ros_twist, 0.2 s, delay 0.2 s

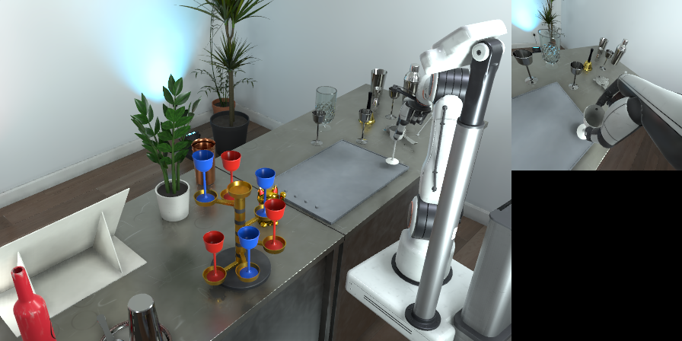R 561 -494 176, 21 16 -96, 58 -82 -1, 31, tips 21 29 176, 22 100 178, 9 63 89, -14 60 80, -31 59 73. Base. Camera -532 1072 1115, 67 -52 -53, -61 -79 0

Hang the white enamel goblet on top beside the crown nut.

twist: {linear: {x: -0.022, y: 0.211, z: 0.151}, angular: {x: 0.00, y: 0.00, z: 0.00}}
gripper: {position: 0.016}
thumb: {thumb_x: 0.000, thumb_y: 0.000, thumb_z: 0.000}
index: {index_x: 0.000, index_y: 0.000, index_z: 0.000}
middle: {middle_x: 0.000, middle_y: 0.000, middle_z: 0.000}
ring: {ring_x: 0.000, ring_y: 0.000, ring_z: 0.000}
little: {little_x: 0.000, little_y: 0.000, little_z: 0.000}
cmd_vel: {linear: {x: 0.000, y: 0.000}, angular: {z: 0.00}}
